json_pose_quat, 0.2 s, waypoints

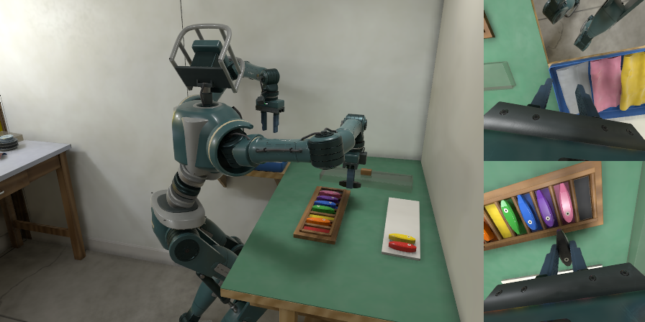R 423 -310 86, -1 -1 -100, 69 72 -1, 22. L 315 88 189, -1 -1 -100, -45 89 0, 45. Base. Camera -375 -1331 658, 34 87 -36, 93 -38 -3
{"right": {"position": [0.423, -0.310, 0.086], "rotation": [0.003, -0.371, -0.928, 0.006], "gripper": 0.022}, "left": {"position": [0.315, 0.088, 0.189], "rotation": [0.003, 0.232, -0.973, 0.002], "gripper": 0.045}, "base": [0.000, 0.000, 0.000]}

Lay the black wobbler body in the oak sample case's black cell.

{"right": {"position": [0.419, -0.263, 0.086], "rotation": [0.001, -0.371, -0.929, 0.002], "gripper": 0.019}}
